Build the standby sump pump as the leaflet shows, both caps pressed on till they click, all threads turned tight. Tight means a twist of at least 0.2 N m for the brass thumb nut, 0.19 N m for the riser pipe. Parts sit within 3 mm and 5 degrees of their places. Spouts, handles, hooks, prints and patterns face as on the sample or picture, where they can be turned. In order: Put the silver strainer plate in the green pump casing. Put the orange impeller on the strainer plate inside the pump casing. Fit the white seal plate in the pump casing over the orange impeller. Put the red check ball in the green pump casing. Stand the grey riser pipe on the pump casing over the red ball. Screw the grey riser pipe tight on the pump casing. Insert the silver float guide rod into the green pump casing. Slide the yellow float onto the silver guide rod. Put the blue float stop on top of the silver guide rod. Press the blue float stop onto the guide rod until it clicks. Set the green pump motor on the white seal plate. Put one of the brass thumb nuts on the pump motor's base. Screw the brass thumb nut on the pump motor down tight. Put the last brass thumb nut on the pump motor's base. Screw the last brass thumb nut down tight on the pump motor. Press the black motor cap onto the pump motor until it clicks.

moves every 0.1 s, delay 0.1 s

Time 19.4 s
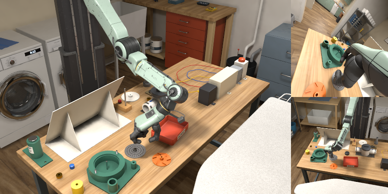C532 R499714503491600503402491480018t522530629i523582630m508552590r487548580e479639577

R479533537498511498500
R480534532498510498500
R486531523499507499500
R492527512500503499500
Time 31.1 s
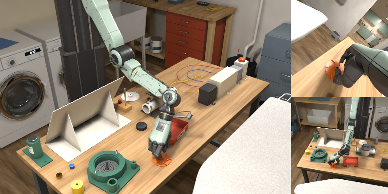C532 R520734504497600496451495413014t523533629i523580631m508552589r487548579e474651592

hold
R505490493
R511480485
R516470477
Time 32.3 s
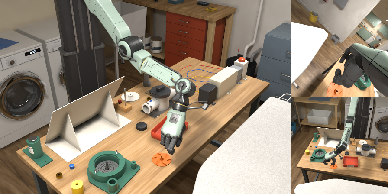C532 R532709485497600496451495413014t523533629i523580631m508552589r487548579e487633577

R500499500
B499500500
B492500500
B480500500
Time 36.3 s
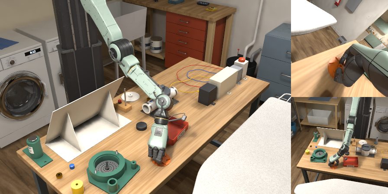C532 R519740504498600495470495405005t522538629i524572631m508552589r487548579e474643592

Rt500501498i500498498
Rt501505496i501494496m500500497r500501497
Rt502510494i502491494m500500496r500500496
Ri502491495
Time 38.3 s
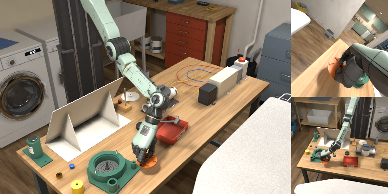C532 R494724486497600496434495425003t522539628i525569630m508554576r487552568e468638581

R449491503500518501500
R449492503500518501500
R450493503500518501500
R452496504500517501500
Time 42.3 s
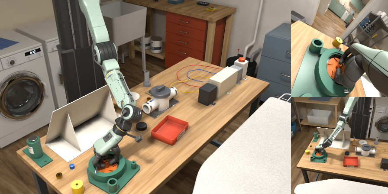C532 R458733489492600501411493455010t523535628i524574630m508554576r487552568e456639576

R501498500i500502500
R501489501
R500479501t500496500i500503500m500500502r500499502
R501472501t500494500i499506500m500499506r500498505
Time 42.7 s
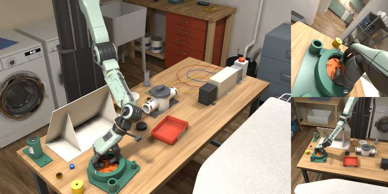C532 R458730489492600501411493455012t523534628i524576630m508553579r487551570e455643580

R504468500499501500500t499492500i498509500m500500507r500498507
R516470500497503499500m500500507r500499506
R530472499494505497500t500498501m500500505r500499505
R541473499492507496500
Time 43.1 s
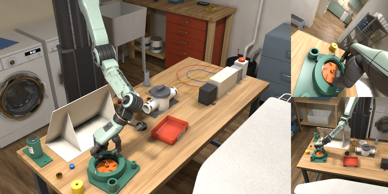C532 R463717489494600497410493457024t522526628i522585630m508553587r487549577e457645583

R547474500491509496500m500500502
R549474499491509495500r500500501
R548474499491509495500
R548474500490509495500
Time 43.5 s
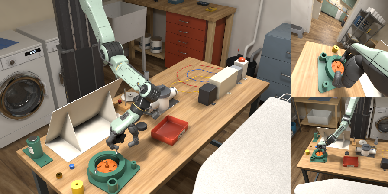C532 R484705487499599483405494470023t522526629i522586630m508552589r487548579e468639581

R548474502490508495500
R546475511491504496500
R542477521491501497500
R530484530492497500500
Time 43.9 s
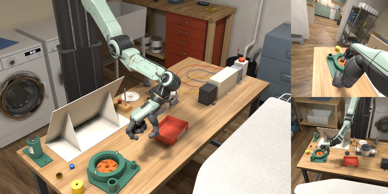C532 R505694490503595469402497480023t522526629i522586630m508553589r487548579e478635585

R517489535495492502500
R508493537497490502500
R503496540498489503500
R498499544498487505500
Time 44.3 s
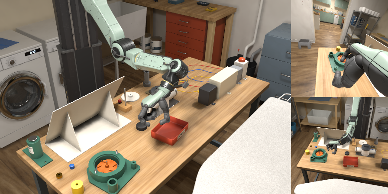C532 R513689504505592462405493470023t522526629i522586630m508553589r487548579e474647600

R496500548498485506500
R495500553498483507500
R494500555499482507500
R494501556499482507500
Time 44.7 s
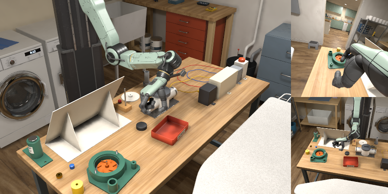C532 R512688529507592460418483446024t522526629i522586630m508553589r487548579e461660619

R494501556498483508500
R494500556498483508500
R495500555499482507500
R495500555499482507500
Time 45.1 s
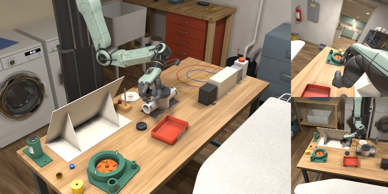C532 R510688554508591459437473428024t522526629i522586630m508553589r487548579e445667634

R494500556499483507500
R494501556499483507500
R493503555500482507500
R491506553501481507500
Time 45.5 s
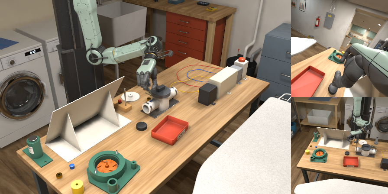C532 R509688575509591459457466416024t522526629i522586630m508553589r487548579e429669641

R489510551502481507500
R486514549503482507500
R482520546504482507500
R480525543506482507500
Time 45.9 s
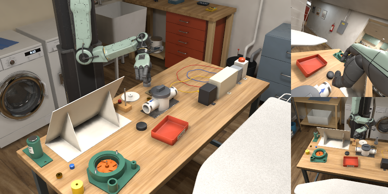C532 R503694600511593464488466407024t522526629i522586630m508553589r487548579e412668640

R478528540507482506500
R476531538508482506500
R475533537508482507500
R476533536509483507500
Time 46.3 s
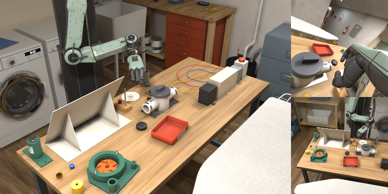C532 R493707618510597476516475405024t522526629i522586630m508553589r487548579e398664631

R476534536509483507500
R476534536509482506500
R477534534508483506500
R479534531507485506500
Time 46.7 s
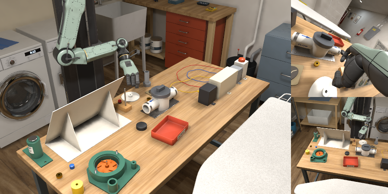C532 R485720632507599488538486409024t522526629i522586630m508553589r487548579e393660618

R485532523506489505500
R492528512504494503500
R496520504
R498509501502499501500
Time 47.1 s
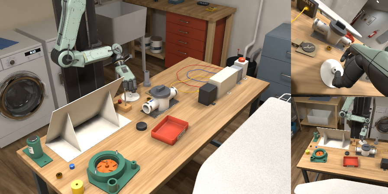C532 R479733641503600494551493414024t522526629i522586630m508553589r487548579e395659613

hold
hold
hold
R500506499
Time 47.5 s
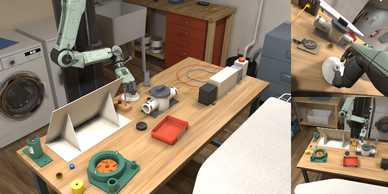C532 R479734641503600496551495414024t522526629i522586630m508553589r487548579e394659614

R500512498
R500513498
R500510499t500502500i500498500
R501507500t500505499i501495500
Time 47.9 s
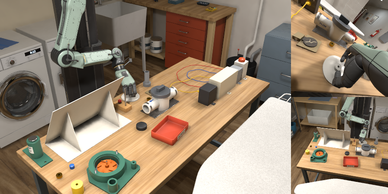C532 R479739640502600496551495414023t522527629i522586630m508553589r487548579e394659614

R501505500
Rt500504500i501495500
Ri500495500
Ri500495500
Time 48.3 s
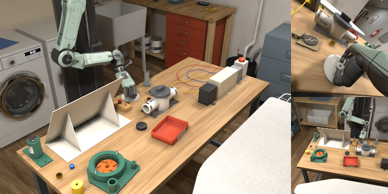C532 R479740640502600496551495414015t523532629i523579630m508553589r487548579e394660615

Rt499502500i500495500
Rt500503500i501495500
Rt500504500i500501500
Rt501504498i501496498m500500499r500500499
